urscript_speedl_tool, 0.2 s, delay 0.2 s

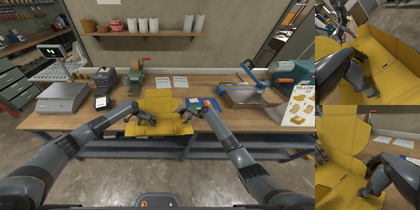R 191 646 494, -58 81 -8, -26 -9 96, 70, tips 16 3 124, 27 89 125, 6 90 125, -16 90 121. L -81 659 442, 2 100 2, -100 2 -1, 96, tips 18 10 122, 29 -106 123, 6 -107 124, -18 -107 121. Base. Head 0 46. Camera 1536, 0 72 70, 100 0 0

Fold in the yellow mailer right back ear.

speedl(in_tool([0.095, -0.098, 0.014, -0.15, -0.01, -0.01]), a=5) # right
rq_move(69) # right
set_thumb([0.000, 0.000, 0.000]) # right
set_index([0.000, 0.000, 0.000]) # right
set_middle([0.000, 0.000, 0.000]) # right
set_ring([0.000, 0.000, 0.000]) # right
speedl(in_tool([0.000, 0.000, 0.000, 0.00, 0.00, 0.00]), a=5) # left
rq_move(0) # left
set_thumb([0.000, 0.000, 0.000]) # left
set_index([0.000, 0.000, 0.000]) # left
set_middle([0.000, 0.000, 0.000]) # left
set_ring([0.000, 0.000, 0.000]) # left
set_base([0.000, 0.000, 0.00])
set_head([0.00, 0.00])
